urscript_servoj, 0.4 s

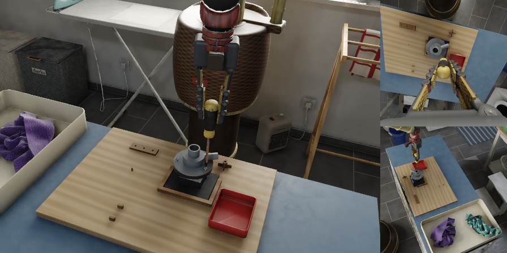R joints -19 20 31 78 1 50 -2, 624 212 292, 0 1 -100, -35 94 1, 31. Torso joints 414. Camera 1292 459 759, -74 -33 -59, -44 90 4
servoj([-0.3384, 0.3483, 0.5428, 1.3666, 0.0092, 0.8745, -0.0296])
rq_move(195)
set_torso([0.414])

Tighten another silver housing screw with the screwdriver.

servoj([-0.3441, 0.3515, 0.5406, 1.3654, 0.0074, 0.8842, -0.9969])
rq_move(255)
